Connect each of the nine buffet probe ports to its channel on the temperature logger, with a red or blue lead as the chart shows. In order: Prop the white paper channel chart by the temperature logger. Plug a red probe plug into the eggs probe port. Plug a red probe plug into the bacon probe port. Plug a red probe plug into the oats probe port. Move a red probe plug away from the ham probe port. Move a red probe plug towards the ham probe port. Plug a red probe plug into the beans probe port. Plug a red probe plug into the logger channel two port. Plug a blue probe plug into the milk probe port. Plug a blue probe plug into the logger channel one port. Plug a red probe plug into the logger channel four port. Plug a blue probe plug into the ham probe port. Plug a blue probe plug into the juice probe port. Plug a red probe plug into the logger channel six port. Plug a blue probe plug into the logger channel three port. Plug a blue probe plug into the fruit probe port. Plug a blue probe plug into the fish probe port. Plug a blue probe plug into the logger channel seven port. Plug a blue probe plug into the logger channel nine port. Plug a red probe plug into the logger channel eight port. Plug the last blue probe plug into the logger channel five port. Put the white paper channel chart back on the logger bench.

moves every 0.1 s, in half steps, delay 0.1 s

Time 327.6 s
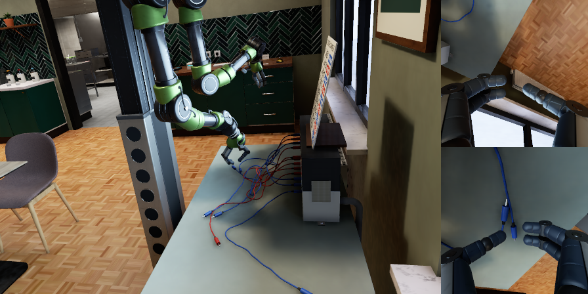C521 R497658602489599508407493464024t500479629i512520630m488520631e448565523 L542589689515599502473502596024t500521630i512480630m488480630e471565626

hold
R492518512
R486538521
R483550524500502500500
R484552520
R490550510
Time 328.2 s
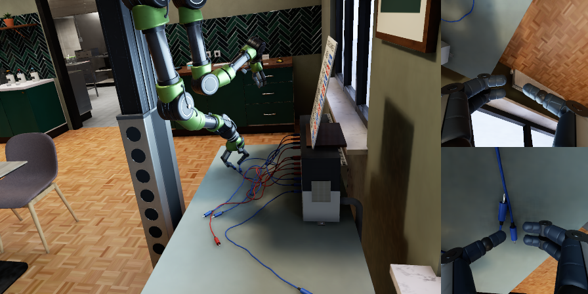C521 R496665605489599508407493465024t500479629i512520630m488520631e451564529 L542589689515599502473502596024t500521630i512480630m488480630e471565626

R492544502
R495530497
Rt500499501
hold
Rt500497503
